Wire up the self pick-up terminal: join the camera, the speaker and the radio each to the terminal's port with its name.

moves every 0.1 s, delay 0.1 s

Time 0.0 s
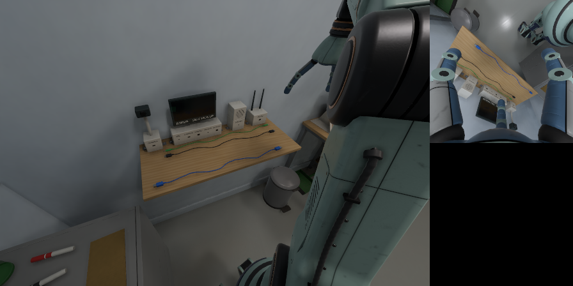C542 R582553364500600501418500442142t500418647i571541647m429541647e548512286 E464542

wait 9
R500501500t500501500i499500500m501500500
R500507500t500512500i490494500m510494500
R500516500
R500529500t500511499i491495499m509495499
R500540500t500507499i491495499m509495499
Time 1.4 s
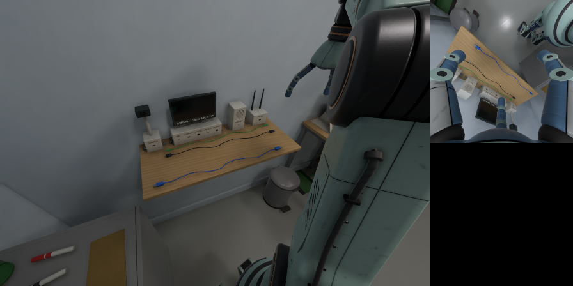C542 R582556364500600501418500442129t500428647i563536647m437536647e547512286 E464542

R500544500t500506500i490495500m510495500
R500542500t500505500i490494500m510494500
R500532500t500506500i489494500m511494500
R500521500t500507500i490494500m510494500
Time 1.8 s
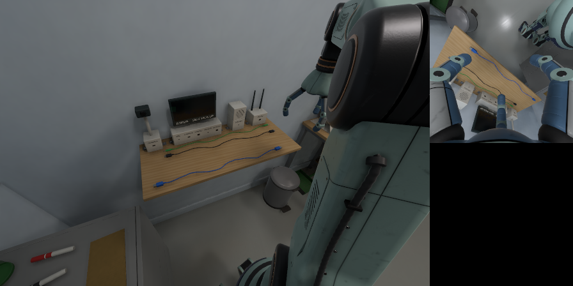C542 R582573364500600500418500442110t500435647i554531647m446531647e546512284 E464542

R500509500t500508500i490494500m510494500
R500502500t500508500i490494497m510494497
Rt500508500i490494493m510494493
Rt500509500i490494490m510494490
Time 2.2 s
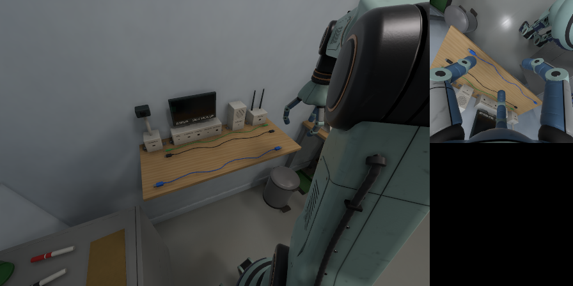C542 R582580364500600501418500442083t500445647i540523646m460523646e546512284 E464542

Rt500510500i489494489m511494489
Rt500512494i490494492m510494492
Rt500512490i491494496m509494496 B503496494
Rt500512487i492495498m508495498 B510489484
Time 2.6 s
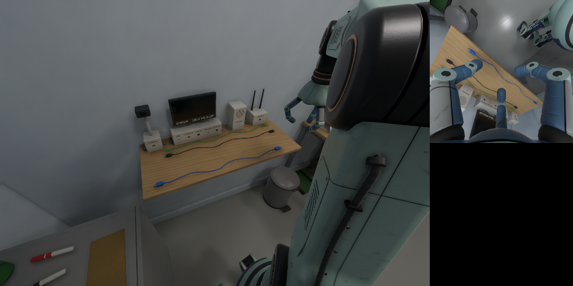C542 R582580364500600501418500442054t500457646i527516634m473516634e546512284 E464542

Rt500511491 B517481472
Rt500509496 B522474463
Rt500507499 B525470457
Rt500505499 B526469455
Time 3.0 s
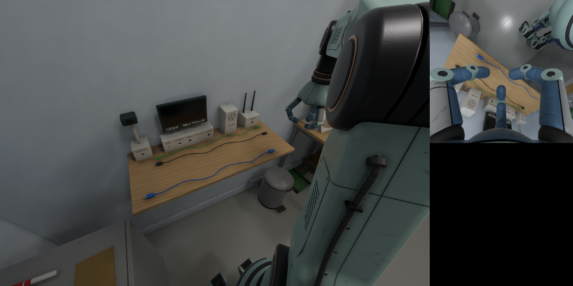C542 R582580364500600501418501442034t500470633i520511632m480511632e547512286 E464542

Rt500504499 B525470455
B522474461
Rt500502500 B517480470
B510487481
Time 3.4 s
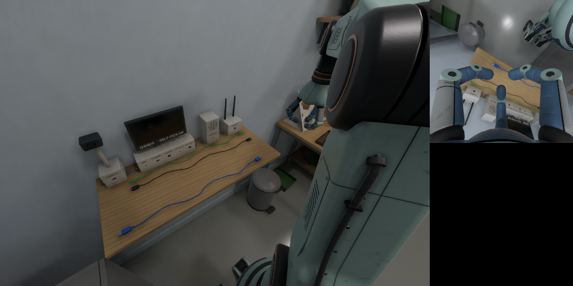C542 R582581364500600500418500442029t500477632i519511632m481511632e546512283 E464542

hold
hold
hold
R499500500
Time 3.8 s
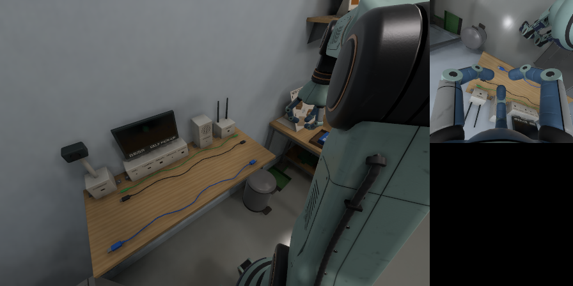C542 R582580364500600500418500442028t500478632i519511632m481511632e546512284 E464542

hold
hold
hold
R499500499
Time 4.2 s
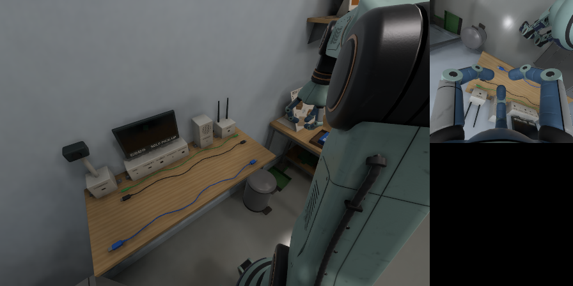C542 R582580364500600501418500442028t500478632i519511632m481511632e546512284 E464542

R492502497
R483505493
R470509486500501500500
R458512481
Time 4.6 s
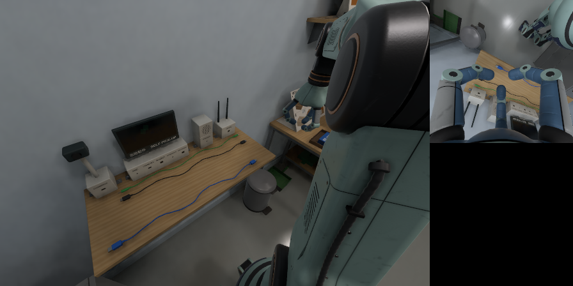C542 R578581362500600501418501442028t500478632i519511632m481511632e544511282 E464542

R452513478
R449514477500501500500
R449514477
R448515477500501501500
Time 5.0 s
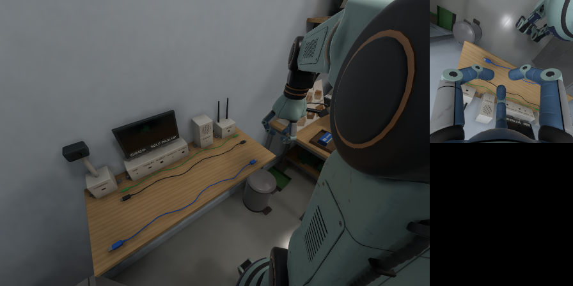C542 R558587353501600501417501444028t500478632i519511632m481511632e539509269 E464542

R448515478
R448515477499501501500
R448514477
R448514478500501501500
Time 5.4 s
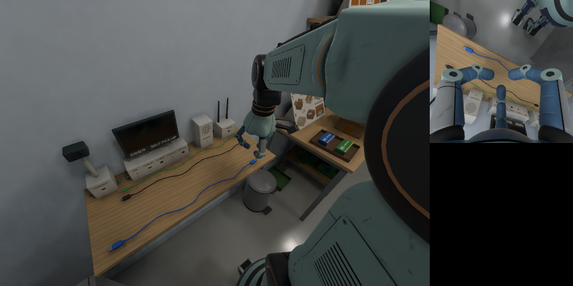C542 R535594343501600501417501445028t500478632i519511632m481511632e540508259 E464542

R447515477
R447515477500501501500
R448515478
R448515478499501501500
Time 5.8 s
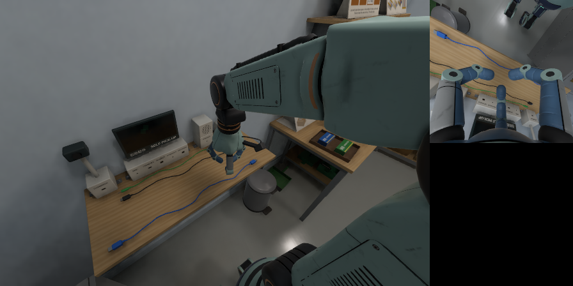C542 R514600334501600501416502445028t500478632i519511632m481511632e545508258 E464542

R447515478
R447515478500501502500
R447515478500502502500
R447515478
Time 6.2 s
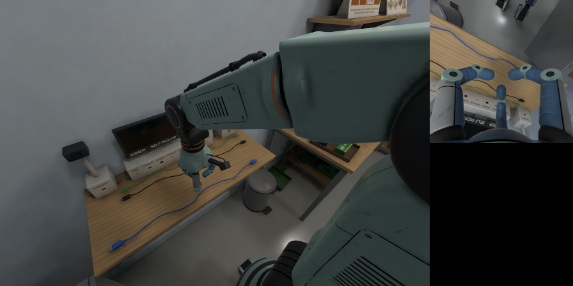C542 R492606324502600501416502447028t500478632i519511632m481511632e544509266 E464542

R446515478
R447514478499501501500
R446515477
R446516477
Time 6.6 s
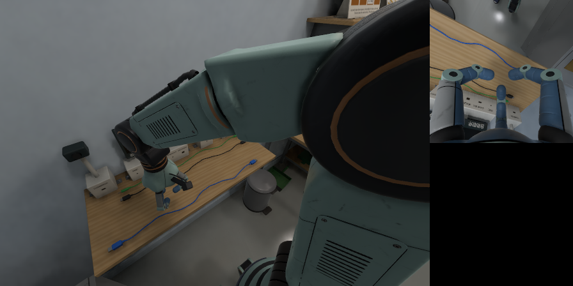C542 R466613313501600501414501448028t500478632i519511632m481511632e532511274 E464542

R447515478500501501500
R447515478
R448515479499501501500
R452514480499501502500
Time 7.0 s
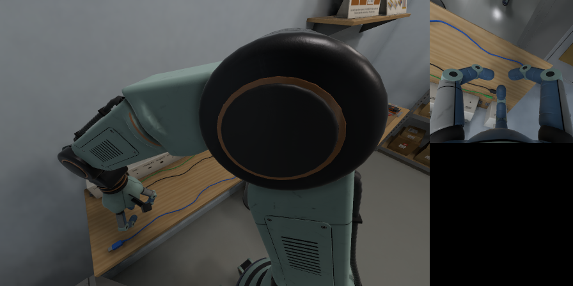C542 R443620303501600501414502449028t500478632i519511632m481511632e515516279 E464542

R465510485
R477507491500501501500
R489504496
R496501499
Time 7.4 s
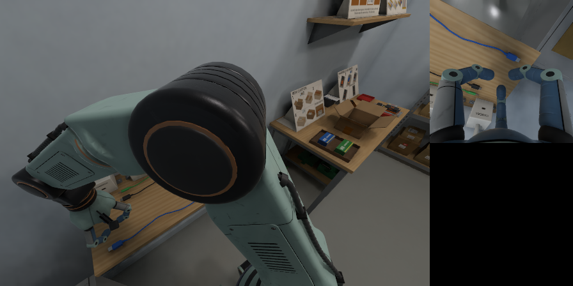C542 R428624297501600500413501450028t500478632i519511632m481511632e502522279 E464542

hold
hold
hold
E502500
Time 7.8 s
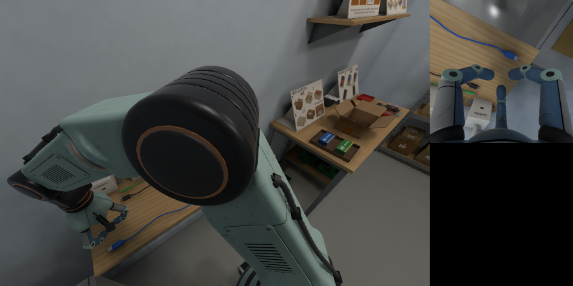C542 R426625296500600500413500451028t500478632i519511632m481511632e502522279 E464542

E518501
E548503
E580504
E603505
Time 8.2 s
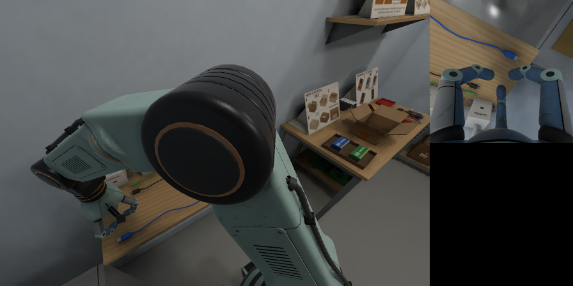C543 R434625304500600500408500461028t500478632i519511632m481511632e507522279 E471542

E609506
E594505
E563504
hold
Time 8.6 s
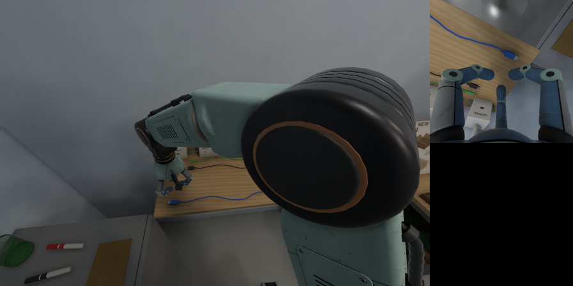C544 R473624327500600500400500504028t500478632i519511632m481511632e528522273 E496544

hold
hold
hold
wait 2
R500505499500499500500
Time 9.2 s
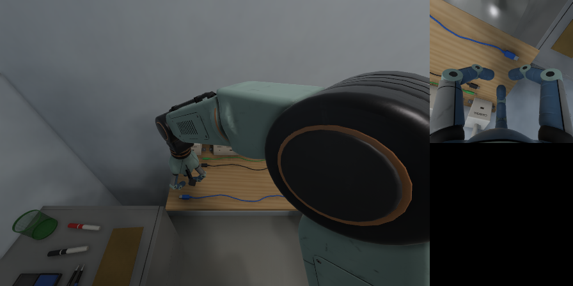C544 R480624330500600500401500511028t500478632i519511632m481511632e532522271 E500544

R499512497500498500500
R499521494500497500500
R499527493500496500500
R499530493500496498500
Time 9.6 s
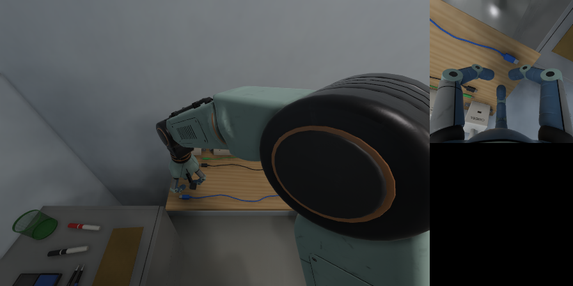C544 R480629328500600500400500508028t500478632i519511632m481511632e530523272 E500544

R498530494500496496500
R498525496500497492500
R498519498500499490500
R499514499500500491500
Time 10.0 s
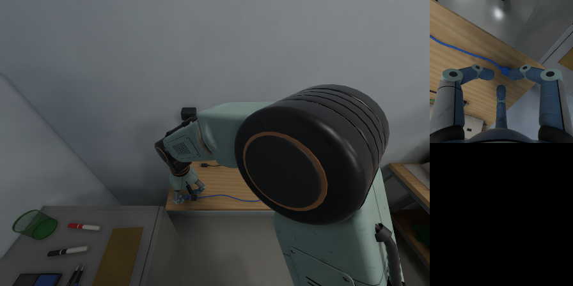C544 R479642326507600500400507503028t500478632i519511632m481511632e525527276 E500544

R500508500500500493500
hold
hold
R500500500
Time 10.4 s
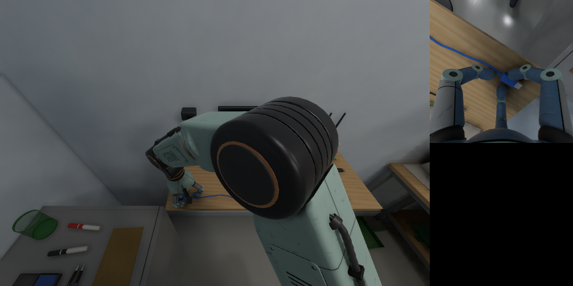C544 R479646325517598499402517502028t500478632i519511632m481511632e520531279 E500544

hold
hold
R500501500
R500503499
R500505499
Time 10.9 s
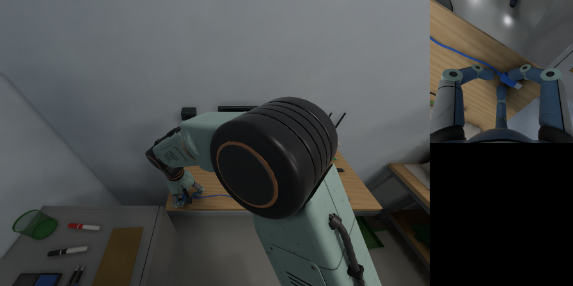C544 R479646325517599499402517502028t500478632i519511632m481511632e520531279 E500544

R500505500
R500504500
R500504500
R500500500
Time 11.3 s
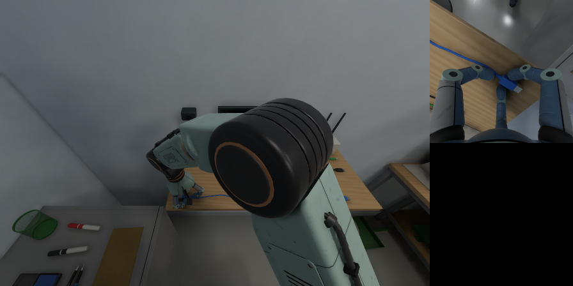C544 R479648325517599499401517502027t500478632i519510632m481510632e519532279 E500544

Ri500501501m500501501
hold
hold
hold
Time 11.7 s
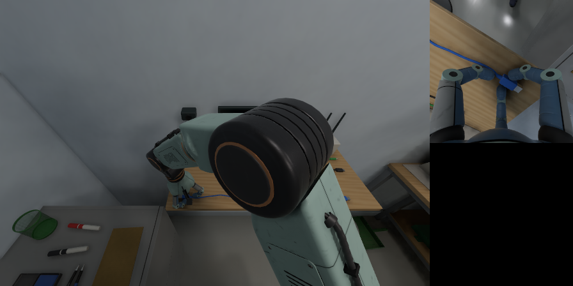C544 R479647325517599499402517502028t500478632i519511632m481511632e519532279 E500544

hold
R500499500500500504500
R500498500500500509500
R501498500501500511500
R501498500501500511500
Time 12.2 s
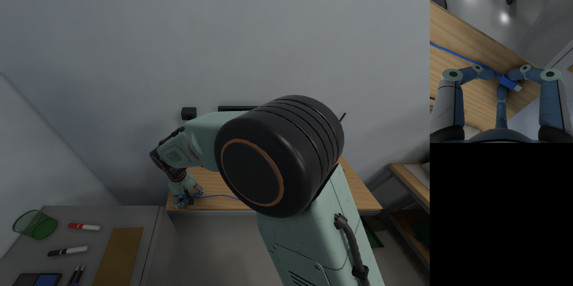C544 R479647325511599499401511502028t500478632i519511632m481511632e522530278 E500544

R501499500500500507500
R500499500
hold
Rt500505500i496497500m504497500
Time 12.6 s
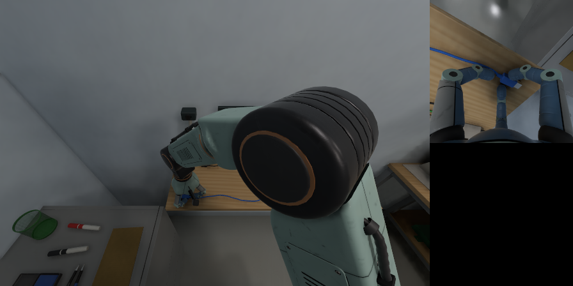C544 R479647325500600500400500503028t500478632i519511633m481511632e525527277 E500544

hold
Ri496497500m504497500
Rt500504500i496498500m504498500
Ri496498500m504498500
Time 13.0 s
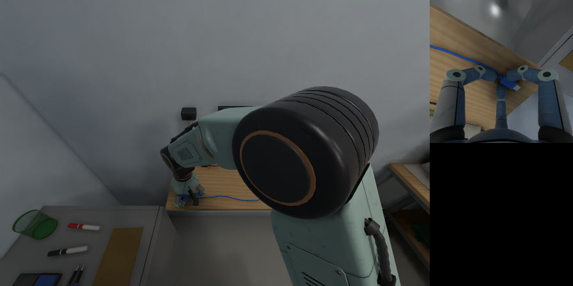C544 R479646325500600500400500503020t500482632i516509633m484509633e525527277 E500544

Rt500504500i500501500m500501500
Rt500501499i497499498m503499498
Rt500503498i493497496m506497496
Rt500504497i491495495m508495495
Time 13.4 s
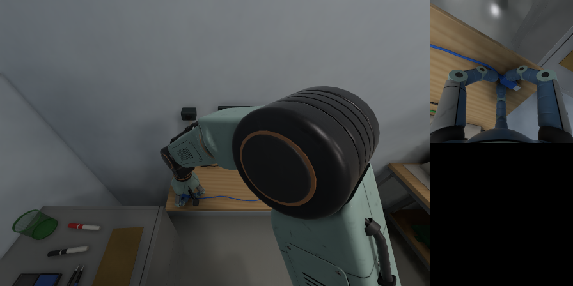C544 R479646325500600500400500503017t500485633i515508633m485508633e525527277 E500544

hold
hold
hold
hold
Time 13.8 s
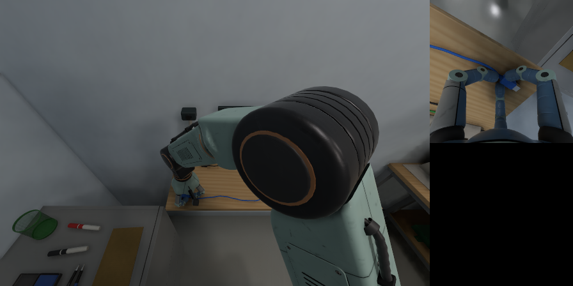C544 R479646325500600500400500503015t500486632i514508633m485505632e525527277 E500544

hold
R500498500m508499496
R500494500
R501488501500501500500
R504483502500503500500
R510479506500508500500
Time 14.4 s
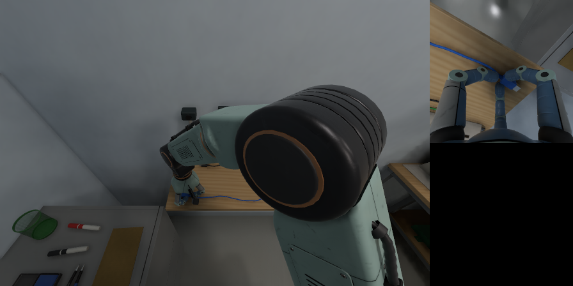C544 R479644325501600500400501503015t500486632i514508633m485505632e526526276 E500544

R517478510500513500500
R523482514500518501500
R529486517500523501500
R532492518500525500500
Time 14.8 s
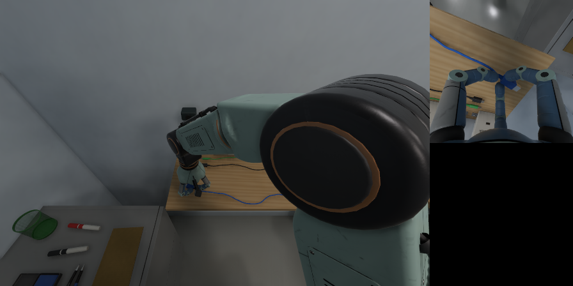C544 R486635329500600500402500522014t500486632i514507633m486505632e532523274 E500544

R533496519501526500500
R533499519501526500500
R533499519501526500500
R533499519501525500500
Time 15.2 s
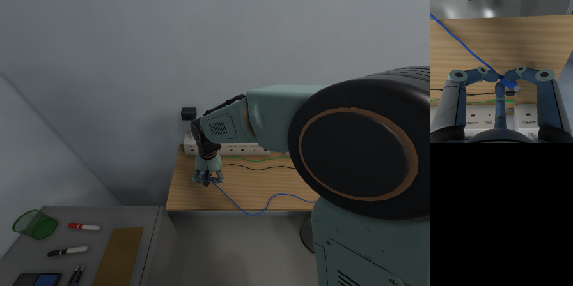C544 R501633338499600501418498558014t500486632i514507633m486505632e538522274 E500544

R534500519501525500500
R533500519501525500500
R532500519501525500500
R533501519501526500500
